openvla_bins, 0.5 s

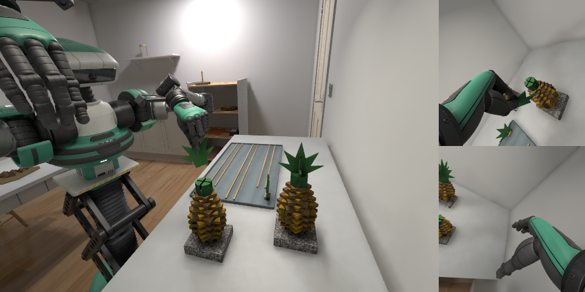R -221 -45 276, 7 94 35, 83 14 -54, 96, tips 15 -12 123, 21 106 124, 4 106 125, -13 107 122, -28 104 102. L -64 1 578, 28 95 17, -54 1 84, 0, tips 15 -37 125, 17 -50 125, 6 -45 63, -10 -42 56, -22 -41 51. Base. Camera 468, -7 -93 -35

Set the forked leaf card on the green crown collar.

128 128 128 128 128 128 255 128 128 128 128 128 128 128 128 128 128 128 128 128 128 128 127 110 81 104 70 97 0 129 127 128 128 127 128 128 128 128 128 128 128 128 128 128 128 128 128
